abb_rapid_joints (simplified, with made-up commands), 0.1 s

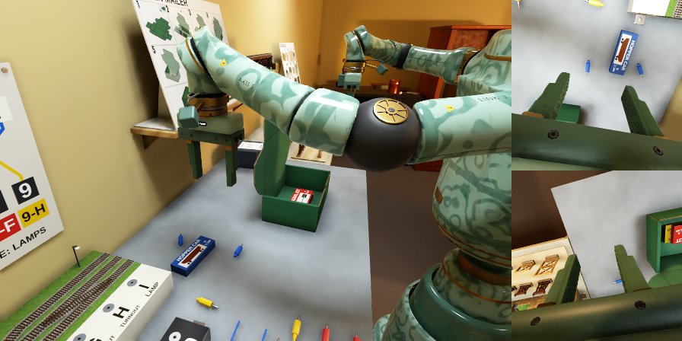R joints 103 61 -82 122 141 -122 104, 404 -262 251, 0 1 -100, 0 100 1, 44. L joints 87 29 -53 55 118 -142 -23, 622 309 228, -1 0 -100, 99 -11 -1, 65. Torso joints 313. Base. Camera 388 749 465, 29 -86 -42, -95 -33 1
T_ROB_R: MoveAbsJ [102.7,61.2,-82.1,122.3,140.9,-121.9,103.9], v10, fine, tool0;
T_ROB_R: g_MoveTo 44.0;
T_ROB_L: MoveAbsJ [87.1,28.7,-53.1,54.8,118.2,-141.6,-22.6], v10, fine, tool0;
T_ROB_L: g_MoveTo 65.2;
Set_torso [313.5];
Set_base [0.0,0.0,0.0];

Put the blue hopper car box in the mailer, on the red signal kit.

T_ROB_R: MoveAbsJ [102.8,61.2,-82.1,122.4,141.1,-122.0,104.0], v10, fine, tool0;
T_ROB_L: MoveAbsJ [88.8,26.8,-51.7,48.4,113.6,-140.2,-28.5], v300, fine, tool0;
